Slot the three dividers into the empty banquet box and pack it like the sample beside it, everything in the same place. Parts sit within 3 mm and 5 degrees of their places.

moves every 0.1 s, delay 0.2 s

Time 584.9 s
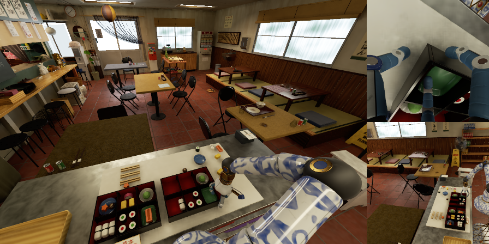C533 R544689350495600497405494471065t500460647i535520646m465521647e583574301

R500499500
hold
R499499500
hold
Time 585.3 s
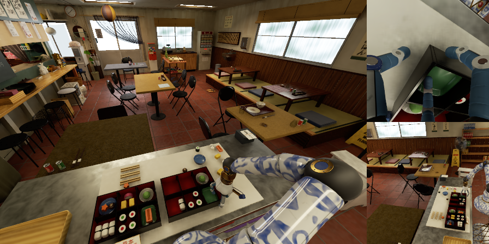C533 R544688351495600497405494471065t500460647i535520646m465520647e583574301

hold
hold
R500487500
R499474501500501499500
R498462506500503499500e492482487
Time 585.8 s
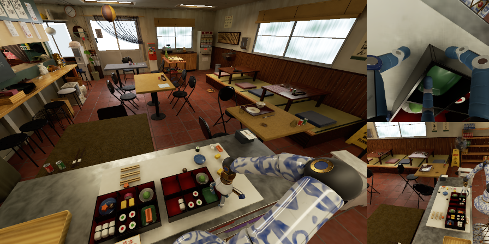C533 R544688351495600497405494471065t500460647i535520646m465520647e583574301

R496459516500506498500t500503500i498499500m502499500e490485493
R493471533499511497500t500509500i493496500m507496500
R489487549498517496500t500512500i490494500m510494500
R487499557498520495500t500513500i490494500m510494500
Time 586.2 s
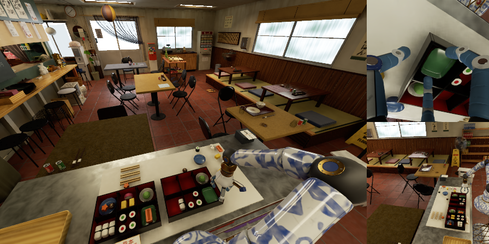C533 R543672356497600497403497477063t500461647i534520646m466520647e578566299

R487505557499520494500t500513500i490494500m510494500e475518552
R487507557500520493500t500506500i490494500m510494500e474522550
R487508558501520493500t500506500i496498500m505497500e470525547
R487508558501520493500i496498500m505497500e466527545
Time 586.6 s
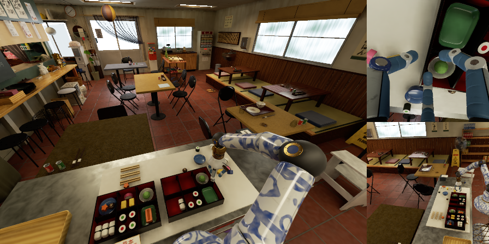C533 R538672379503600494400504505034t500477647i522513647m477513647e568574320

R487508557502520493500t500504499i497498499m503498499e464531542
R488509555502519493500t500507497i491495496m509495496
R489511550502517493500t500501499i499499499m502499499
R492515535502512495500t500498501i501501501m499501501
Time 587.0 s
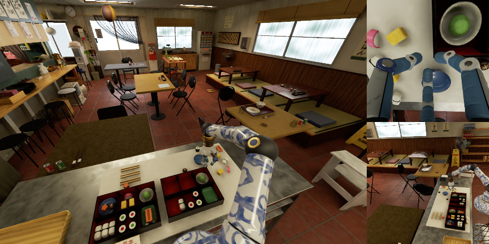C533 R533675400510599492406512531024t500481647i518510646m483510647e557584335

R496519519502507497500
R500513508502503498500
hold
hold
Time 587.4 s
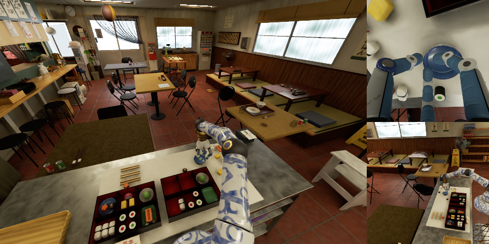C533 R530682415515598490414518548021t500481647i516510646m484509646e542598346

hold
R501510500501498500500
R501520501501497500500
R502520501500497501500
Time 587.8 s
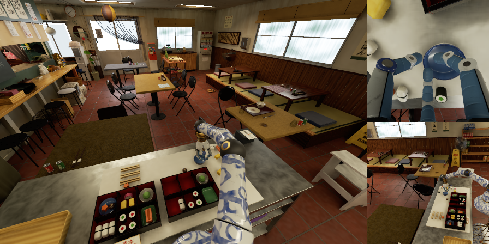C533 R530683416516598492414518548022t500481647i516510646m484510647e543598346

R501514500500497501500
R501507500
hold
R500501500
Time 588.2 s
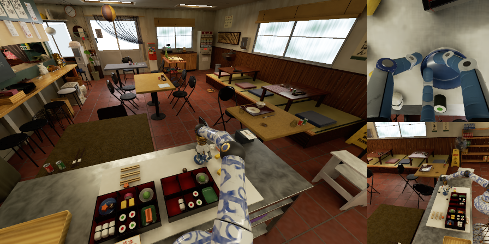C533 R530690416515599493412517545022t500481647i516510646m484510647e543601347

Rt500503500i498499500m502499500
Rt500505500i496498500m504497500
Rt500505500
Rt500505500i496497500m504497500
Rt500506500i496497500m504497500
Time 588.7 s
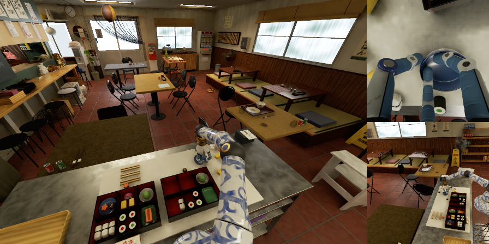C533 R530690416515599493412517544016t500484647i514509646m486508647e543601347

Rt500500499i496497500m504497500
Ri496497500m505497500
Ri496497500m505496500
Ri496497500m505496500
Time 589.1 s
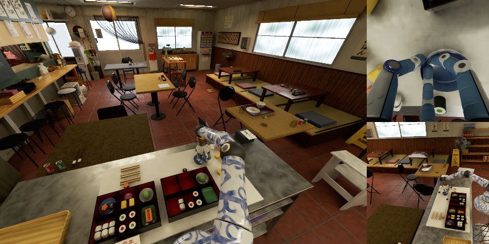C533 R530690416515599493412517544009t500486647i510507647m490506647e543601347

Ri495497500m504497499
Rt500504499i496498498m505497497
Rt500509496i491494493m511494492
Rt500513494i485491489m516490488
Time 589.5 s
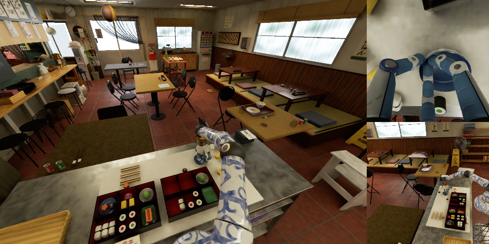C533 R530690416515599493412517544005t500484647i507504648m493504648e543601347

Rt500513493i485491489m517490488
Rt500514493
Ri485492490
hold
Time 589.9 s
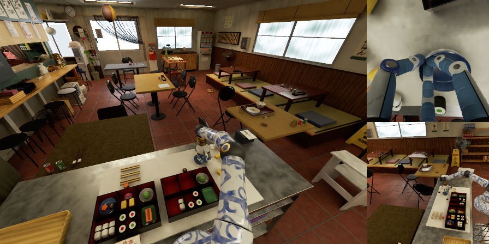C533 R530690416515599493412516544002t500486646i506502646m495503646e543601347

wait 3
R500490500
R500477500
R500460499t500512494e501482495
R497450497e501476492
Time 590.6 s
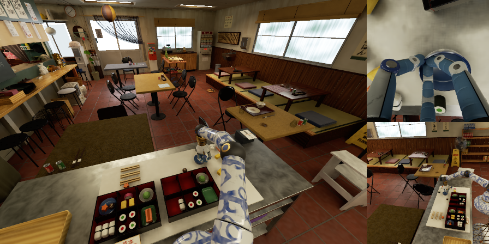C533 R530689416515599493412516544001t500487646i505502646m495503646e543600346

R485453484499501499500e500468488
R472464469e500462484
R464478458499502499500e500463482
R460489453498502499500e496469484
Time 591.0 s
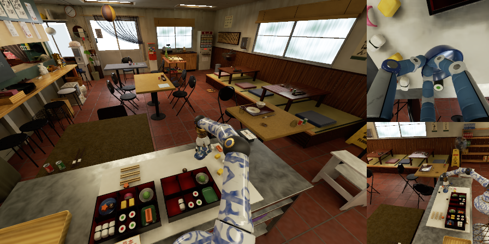C533 R526669411516598493412518545000t500489645i506503646m495503646e544585341

R458496451498502499500e493474486
R457498451498502499500e490477488
R458499451498502499500e487480490
R458499451498502499500e484482491
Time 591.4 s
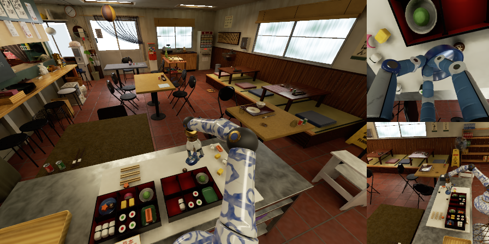C533 R509664392518598491414520547000t500489645i506503646m495503646e541572334

R458498452498502499500e483485492
R460498455
R467499463498501500500
R475499472
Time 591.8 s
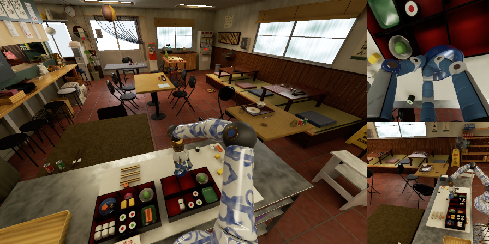C533 R492663371520597490416523549000t500489645i506503646m495503646e534565330

R486499485498501500500
hold
hold
hold
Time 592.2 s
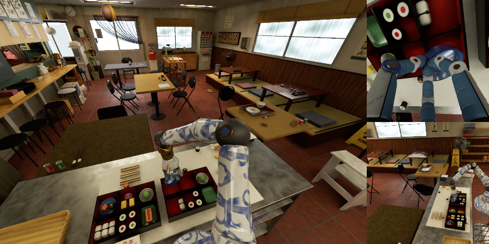C533 R483663361521597487416524549000t500489645i506503646m495503646e530563329

R500507500500500501500
R500515499
R500521499
R500523499
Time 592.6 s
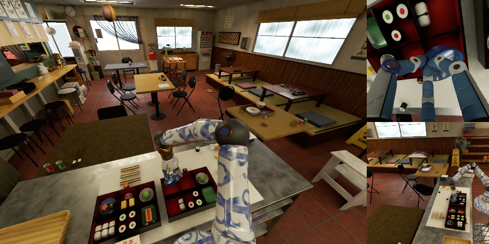C533 R483664362520597487416524549000t500489645i506503646m495503646e530564330

R500525500
R500525500501500501500e500513510
R500524499e500513510
R501523499e498512509
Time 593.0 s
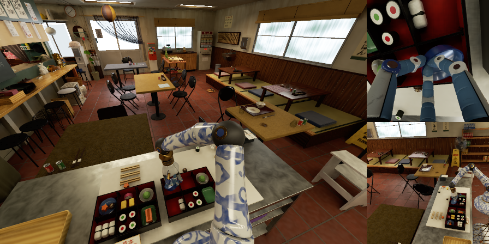C533 R483674361520597487416524549000t500489645i506503646m495503646e529568334

R500519499e497510507
R500515500e498508506
R500511500e498506504
R500508500e499504503
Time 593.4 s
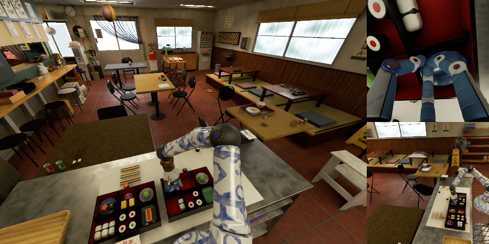C533 R483685361519597487416523549000t500488646i506502646m495503646e529574338

R500505500
Rt500510495i489494493m512493492
Rt500504499i496498498m504497498
Rt500500499i501500500m499500500
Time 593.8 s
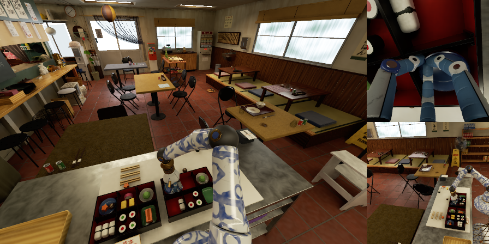C533 R483688361519597488416523549001t500486647i506502646m495503646e528576339

Rt500499500i501501500m499501500
Rt500499499i502501500m499501500
Rt500498500i502501500m499501500
Rt500496500i506503500m495503500
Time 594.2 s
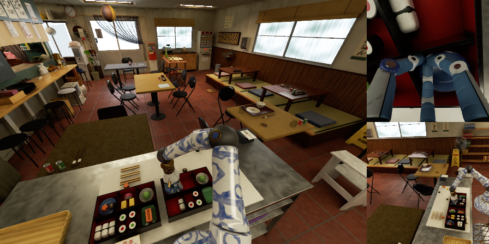C533 R483688361519597488416523549005t500484647i507503646m493504647e528576339

Rt500496499i506504500m493504499
Rt500498500m494504500
Rt500499500i503503501
hold
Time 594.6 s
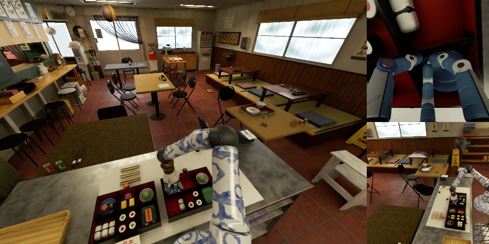C533 R483688361519597488416523549015t500481646i512506646m488507646e528576339

hold
R500486500m499500500
R503472501501500500500
R517467507502502501500t500501500i501500500
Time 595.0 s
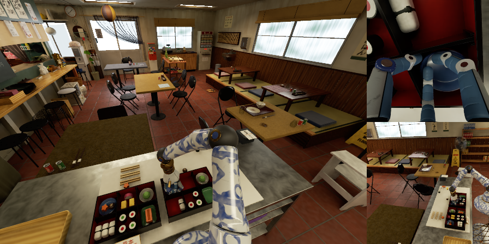C533 R483687361519597488416523549019t500480647i514508647m486508647e528576339

R533471515502505502500t500498500i504502500m496502500e527482481
R547482521503508502500t500494500i508504500m492504500e533489483
R553494524503509502500i507504500m493504500e533495487
R555501525503510502500e531500489
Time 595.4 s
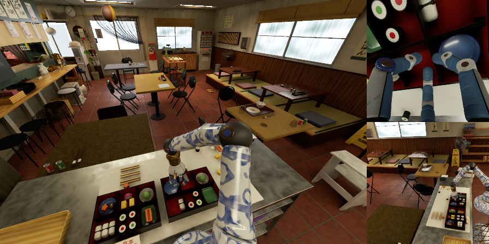C533 R493674366517598490418519554022t500480647i516509647m484509647e535568332

R556503526504510503500e530503490
R556503526504510503500e529505491
R556503526504509502500e528508493
R556504526504509502500
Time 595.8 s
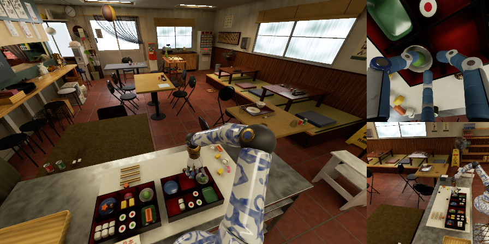C533 R519675378510599493428512568035t500474647i522512647m478512647e552568326

R556504525504510503500
R556503525503510503500
R556503526503510503500e524519498
R554504525503509503500e523522499
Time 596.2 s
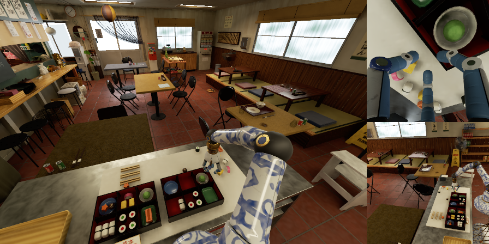C533 R540676388506600496436507577035t500474647i522512647m478512647e560572324

R550504523503508502500e518522501
R538507518503507501500
R525510512502505501500
R512507506
